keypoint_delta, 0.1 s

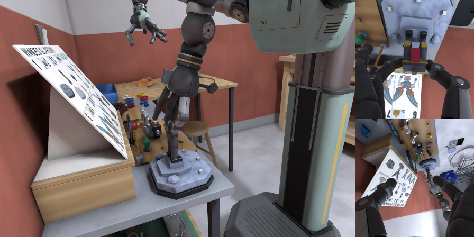R -155 -1 985, 3 81 -59, 100 -1 3, 65, tips 0 -43 145, 23 101 131, 0 40 147, -23 101 131. L -32 203 498, -34 94 -10, 31 1 -95, 32, tips 0 26 143, 23 -77 145, 0 -24 145, -23 -77 145. Base. Camera 345, -3 34 94, 100 8 0

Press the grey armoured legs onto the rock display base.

R497501499505500500496500499t500500500i500502499m500500500r500502499 L498503499499500515509501487t500464482i500500500m500552468r500500500 B500500500
